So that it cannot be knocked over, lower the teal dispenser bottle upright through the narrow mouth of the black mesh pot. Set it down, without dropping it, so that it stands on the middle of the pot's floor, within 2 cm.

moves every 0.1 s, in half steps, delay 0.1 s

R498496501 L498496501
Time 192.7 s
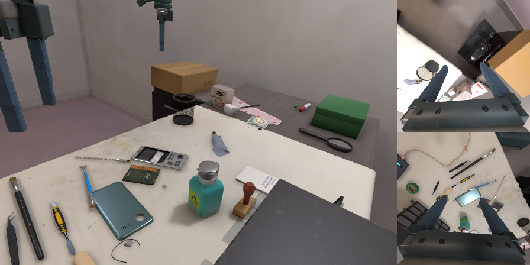C529 R445539321500600500488500599080e421476331 L467539493500600500488500599080e442476489

R507496503501498497500
R522496505501496494500
R543496509504492491500
R562494513505488485500
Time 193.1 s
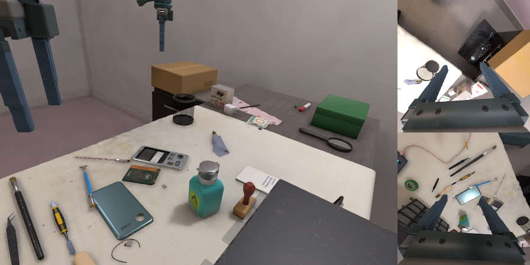C529 R449539322503600501486499599080e422476331 L467539493500600500488500599080e442476489

R582492518507484481500
R593490520508482479500
R599488523507482477500
R601486522509480476500
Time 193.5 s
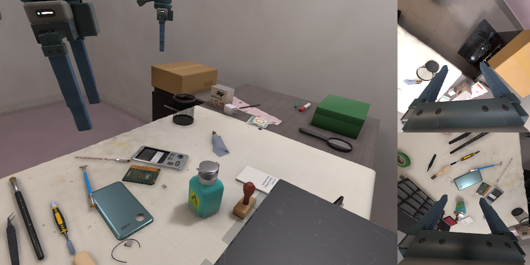C529 R466538326515599507475497597080e431476330 L467539493500600500488500599080e442476489

R601482522509480476500
R600480520509482476500
R599478523509482476500
R599476523509480476500
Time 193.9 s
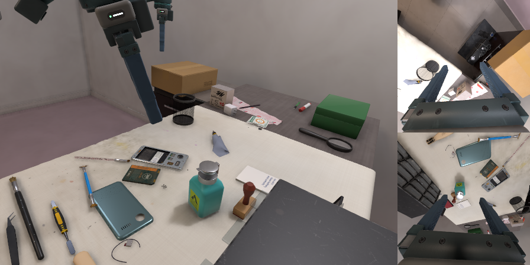C529 R488535330530594516461497592080e443476329 L467539493500600500488500599080e442476489

R594474522507482477500
R584474521506484480500
R567478517506488482500
R547482511504490488500
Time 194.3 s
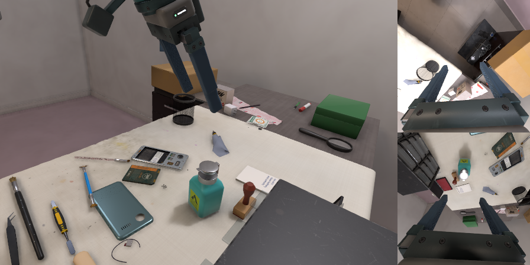C529 R507531334541588525449499586080e456476327 L467539493500600500488500599080e442476489

R526486508502494492500
R509490504
hold
hold
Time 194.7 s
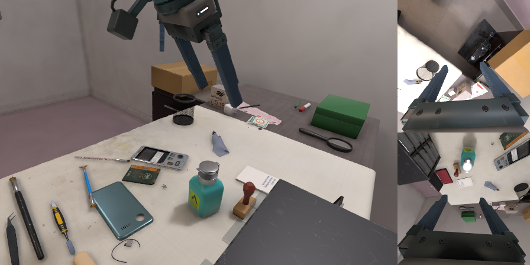C529 R512530336544585528446500584080e460476326 L467539493500600500488500599080e442476489

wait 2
R497496499
R497502499e502508499 L498504501e502508499
R498516501e502522499 L497516499e502522499
R498530501e502536499 L497532499e500536500
R498544501e506542501 L498544501e500542500
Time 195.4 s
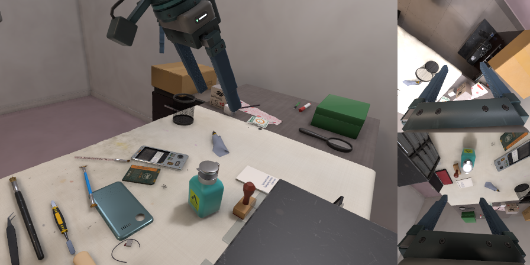C529 R512534335544585528446500584080e460480326 L467543493500600500488500599080e442480489

R498554501e508546502 L498554501e503546501
R498552501502500499500e508546502 L498554501e501546502
R498550501e506546501 L498554501e501546502
R497550499e503546501 L498556501e503546501
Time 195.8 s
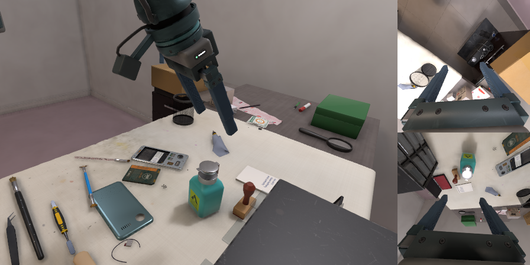C529 R512543335543586527446500584080e461487326 L467552493500600500488500599080e442487489

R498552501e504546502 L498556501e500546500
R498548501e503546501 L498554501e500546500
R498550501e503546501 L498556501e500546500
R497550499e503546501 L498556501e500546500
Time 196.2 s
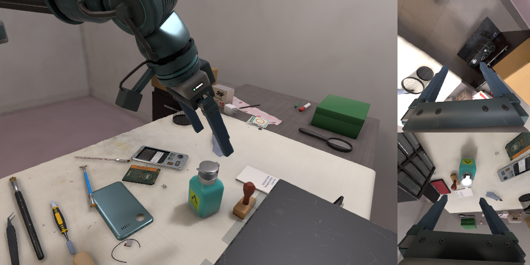C529 R512553335543586527446500584080e461497326 L467562493500600500488500599080e442497489

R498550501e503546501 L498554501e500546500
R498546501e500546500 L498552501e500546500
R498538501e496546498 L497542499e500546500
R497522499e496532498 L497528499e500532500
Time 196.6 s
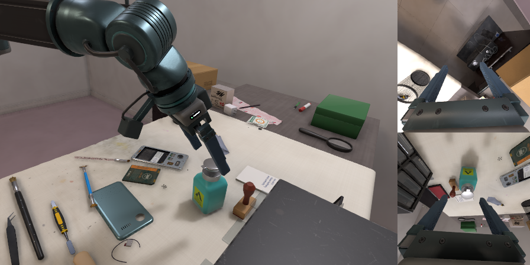C529 R512563336543586528446500584080e461507326 L467572493500600500488500599080e442507489

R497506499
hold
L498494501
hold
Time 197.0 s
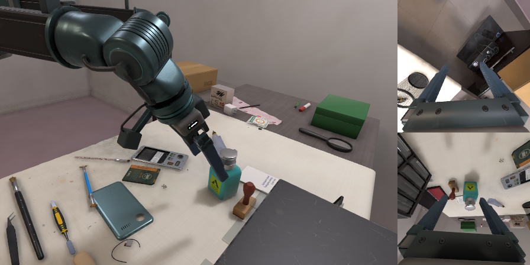C529 R512565335544585528446500584080e460511326 L467574493500600500488500599080e442511489

R498496501
R500496504
R506496513
R514496522
R522496536
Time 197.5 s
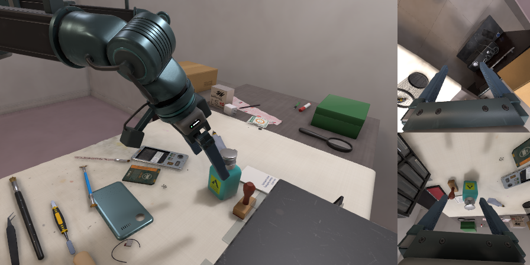C529 R513565337544585528446500584080e461511326 L467574493500600500488500599080e442511489

R530496545
R533496550
R532496544
R524496535
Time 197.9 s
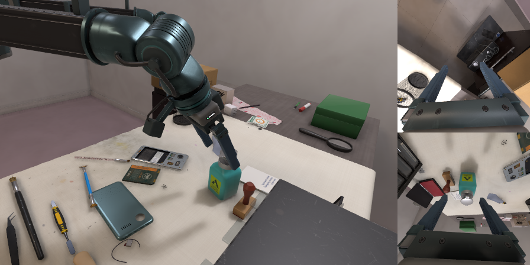C529 R520565346544585528446500584080e466511334 L467574493500600500488500599080e442511489

R514496522
R506494513
hold
hold
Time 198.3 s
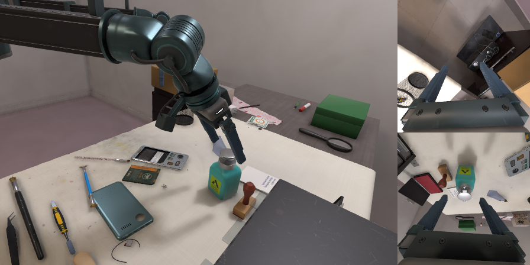C529 R523565350544585528446500584080e470511338 L467574493500600500488500599080e442511489

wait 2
R497498499 L498498501
R497510499e503514501 L498510501e503514501
R498524501e503528501 L498524501e503528501
R498536501e503540501 L498536501e502540499
R498534501e503538501 L498534501e502538499
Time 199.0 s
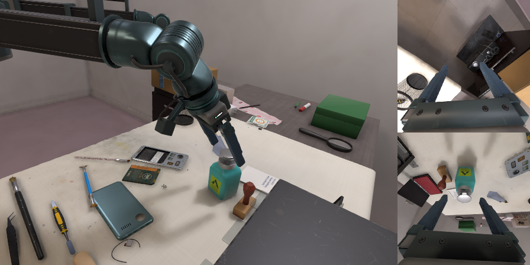C529 R523568350544585528446500584080e470514338 L467577493500600500488500599080e442514489

R498522501e503526501 L498522501e502526499
hold
hold
hold
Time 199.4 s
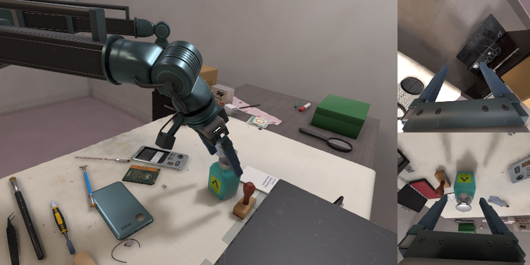C529 R523574350544585528446500584080e470520338 L467583493500600500488500599080e442520489

hold
hold
R502496503500500500478
R504496507500500500460
R503496505500500500460
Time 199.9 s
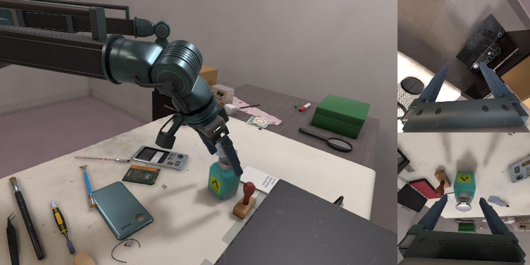C529 R523574350544585528446500584080e471520339 L467583493500600500488500599080e442520489

R499496503500500500460
R497494499500500500460
R498494501500500500460
R497494499500500500460
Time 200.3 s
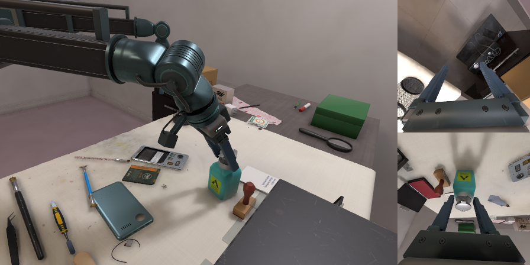C529 R524574351544585528446500584040e471520339 L467583493500600500488500599080e442520489

R498496501
hold
hold
hold
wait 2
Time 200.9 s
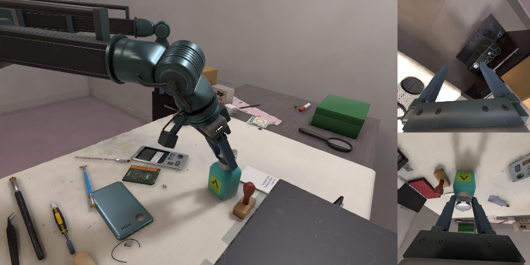C529 R524574351544585528446500584039e471520339 L467583493500600500488500599080e442520489

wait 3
R498494501
R498486501e500492500 L499488498e502492499
R498472501e500478500 L499474498e502478499
R497456499e500464500 L498456501e502464499
R497442499e497456499 L497444502e501456502
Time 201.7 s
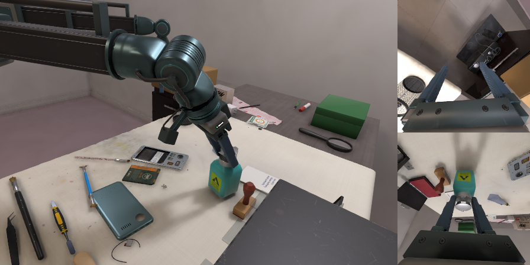C529 R524571351544585528446500584038e471518339 L467580493500600500488500599080e442518489

R497432499e492454495 L498436501e501454502
R498436501e493454497 L498436501e503454501
R498438501e499454498 L498438501e503454501
R499438503e500454500 L498436501e500454500
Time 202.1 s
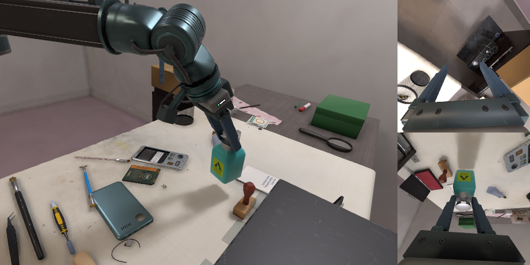C529 R524560351545584529446500584038e470508338 L467570493500600500488500599080e442508489

R498438501e500454500 L498436501e502454499
R497440499e500454500 L498438501e502454499
R497446499e504454502 L497442499e502454499
R498456501e508456505 L497452499e502456499
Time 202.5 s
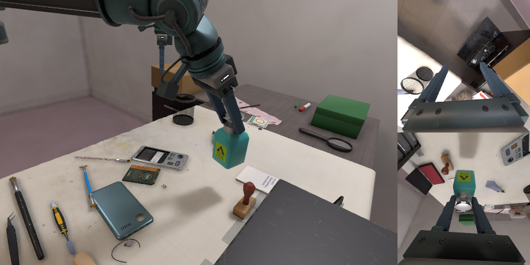C529 R524550351545584529446500584038e470498338 L467560493500600500488500599080e442498489

R498472501e508474505 L498470501e503474501
R498488501
hold
hold
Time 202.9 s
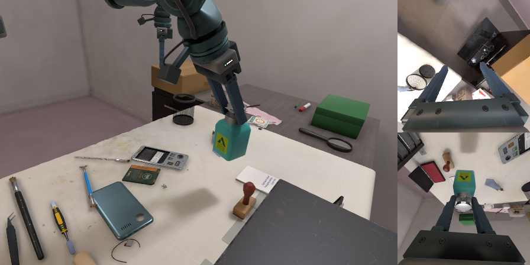C529 R524546351544585528446500584038e471492339 L467555493500600500488500599080e442492489

hold
R491494520499498498500
R485494540
R476494571500496500500
R470494592500494500500
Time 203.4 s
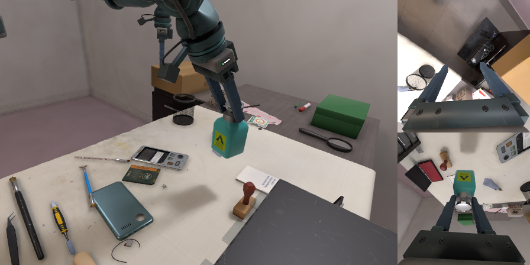C529 R522546355544585528446500584038e470492343 L467555493500600500488500599080e442492489

R467494605500494500500
R465494607500494500500
R464494609500494500500
R464494609500492500500
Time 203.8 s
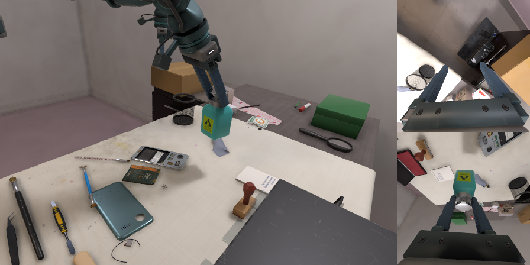C529 R516546375543585530442500582038e464492360 L467555493500600500488500599080e442492489

R464494609500492500500
R466494608502494499500
R466494608502494499500
R465494607500494500500
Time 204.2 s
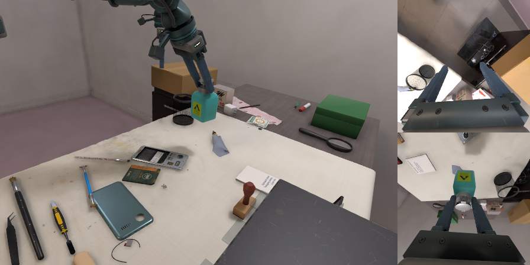C529 R509546398541585532438500579038e458492379 L467555493500600500488500599080e442492489

R463496608500492500500
R465494607500492500500
R465494607502494499500
R466494604500494500500
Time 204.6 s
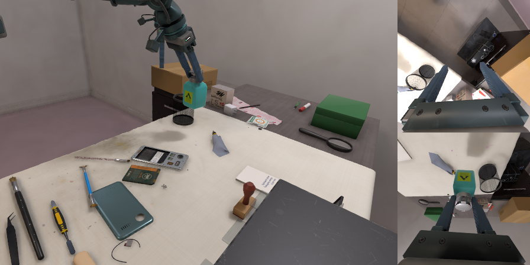C529 R502546421539585534434500575038e452492397 L467555493500600500488500599080e442492489

R470496592500494500500
R476496571
R483494548503496501500
R487494532
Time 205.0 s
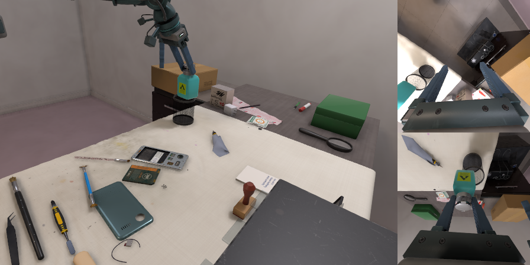C529 R496546440538586535432501573038e447492413 L467555493500600500488500599080e442492489

R493494519
R495496510
R496496505
hold
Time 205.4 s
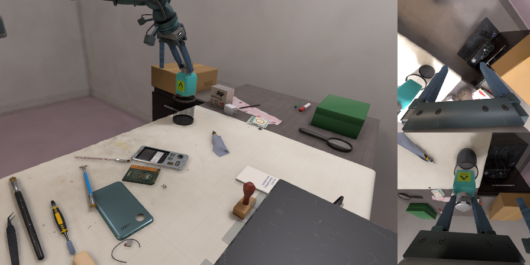C529 R495546445537585536431500572038e446492416 L467555493500600500488500599080e442492489

R498496501
hold
R498496501499500498500
hold
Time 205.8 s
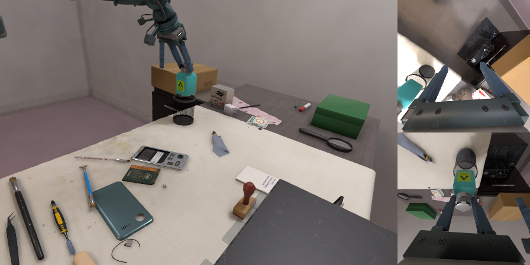C529 R495546445538585536431500572038e446492417 L467555493500600500488500599080e442492489

hold
R497494499
hold
R496496498
R493496497
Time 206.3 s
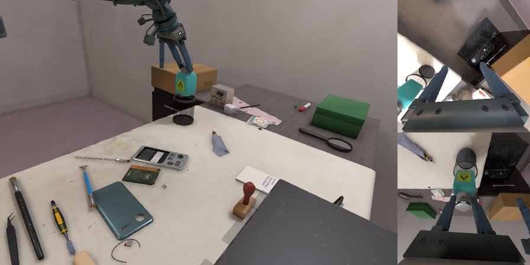C529 R495546446538585536431500572038e446492417 L467555493500600500488500599080e442492489

hold
hold
R497494499
hold
hold
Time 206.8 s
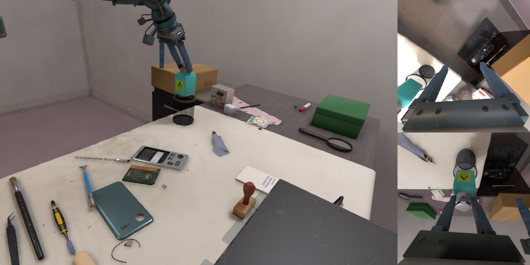C529 R494546445538585536431500572038e445492417 L467555493500600500488500599080e442492489

R497496499
hold
R496494498
hold
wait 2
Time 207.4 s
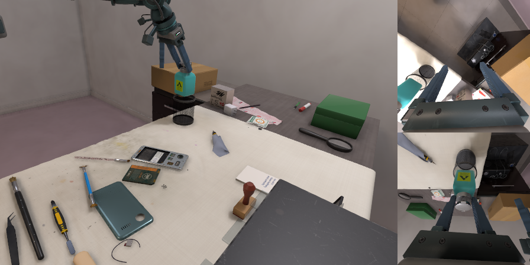C529 R494546445538585536431500572038e445492417 L467555493500600500488500599080e442492489

R497498499 L499498498
R497504499e503510501 L497506499e502510499
R497510499e503514501 L497510499e500514500
R498506501e503512501 L497508499e501512502
hold
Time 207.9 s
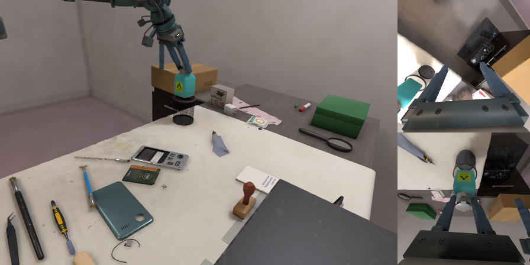C529 R494548445538585536431500572038e445494417 L467557493500600500488500599080e442494489

hold
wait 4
R500494500
hold
hold
